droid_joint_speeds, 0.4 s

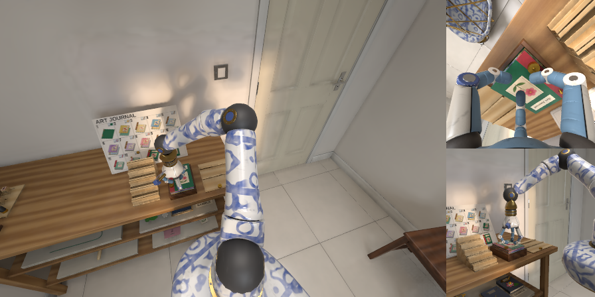R joints -132 -53 -123 106 -56 55 47, 514 -50 900, 1 -1 -100, 98 -19 1, 33, tips 0 -24 133, 21 12 132, -21 12 133. Torso joints 574. Base. Camera 3 98 1602, 55 -46 -70, -65 -76 0

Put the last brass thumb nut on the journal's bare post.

[0.52, 0.14, 0.01, 0.29, -0.01, -0.16, -0.11, 0.77, 0.000, 0.000, 0.000, 0.000, 0.000, 0.000, 0.000, 0.000, 0.000, 0.000, 0.000, 0.000, 0.000]
